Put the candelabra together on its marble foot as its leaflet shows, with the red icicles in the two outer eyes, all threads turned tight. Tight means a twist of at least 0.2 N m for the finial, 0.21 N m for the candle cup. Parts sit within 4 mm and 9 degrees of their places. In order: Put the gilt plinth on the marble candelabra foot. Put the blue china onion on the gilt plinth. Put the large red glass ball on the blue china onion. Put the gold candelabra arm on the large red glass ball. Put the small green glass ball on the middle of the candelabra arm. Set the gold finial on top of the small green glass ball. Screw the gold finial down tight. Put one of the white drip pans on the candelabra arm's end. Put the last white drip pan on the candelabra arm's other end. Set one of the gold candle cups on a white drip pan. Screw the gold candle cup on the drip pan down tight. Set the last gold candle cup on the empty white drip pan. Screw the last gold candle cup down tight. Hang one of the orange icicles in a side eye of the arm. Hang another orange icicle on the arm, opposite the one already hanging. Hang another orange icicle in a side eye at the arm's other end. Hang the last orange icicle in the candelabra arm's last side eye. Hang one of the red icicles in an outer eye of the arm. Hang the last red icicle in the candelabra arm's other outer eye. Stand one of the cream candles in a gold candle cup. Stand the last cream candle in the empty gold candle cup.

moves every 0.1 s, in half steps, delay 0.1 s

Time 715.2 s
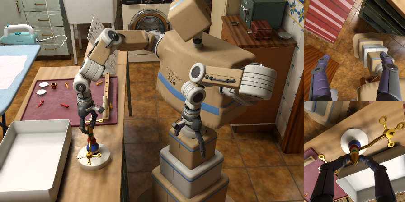C536 R429729517500600500445500417019t500482646i500518646e452649566 L532716477500600500440500580126t500575646i500426647e575627446

R502496504500612500500e501512494
R502498504500606500500t500509497i500489496
R502498504500570500500t500503499i500496499
R502496504500526500500t500499500i500501500
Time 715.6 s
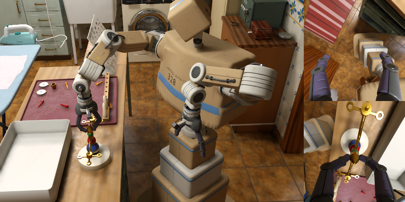C536 R429729516500600500402500481019t500482646i500518646e452651565 L532716477500600500440500580126t500575646i500426647e575627446

Rt500497500i500503500
Rt500495500i500505500
Rt500494500i500505500
Rt500496500i500503500
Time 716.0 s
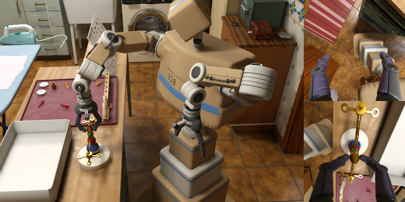C536 R429729516500600500402500483029t500477646i500523647e452651565 L532716477500600500440500580126t500575646i500426647e575627446

hold
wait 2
R501498504500454500500
R501500504498408500500
R502498504498386500500e503478508
